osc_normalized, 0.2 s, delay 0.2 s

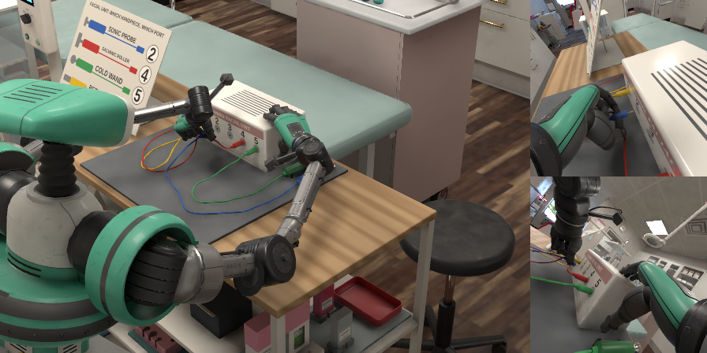R 740 22 97, 39 64 -66, 33 57 75, 96, tips 15 -12 123, 21 106 124, 4 106 125, -13 107 122, -28 104 102. L 703 215 54, 42 -6 -91, -14 -99 0, 0, tips 17 -35 106, 18 -57 108, 6 -45 63, -10 -43 56, -22 -42 51. Base. Camera -636 -996 1037, 68 52 -52, 60 -80 -2

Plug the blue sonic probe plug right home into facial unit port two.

[0.000, 0.000, 0.000, 0.000, 0.000, 0.000, -0.85, 0.000, 0.000, 0.000, 0.000, 0.000, 0.000, 0.000, 0.000, 0.000, 0.000, 0.000, 0.000, 0.000, 0.000, 0.000, 0.029, -0.008, -0.002, 0.009, 0.006, 0.002, 1.00, 0.000, 0.000, 0.000, 0.000, 0.000, 0.000, 0.000, 0.000, 0.000, 0.000, 0.000, 0.000, 0.000, 0.000, 0.000, 0.000, 0.000, 0.000]
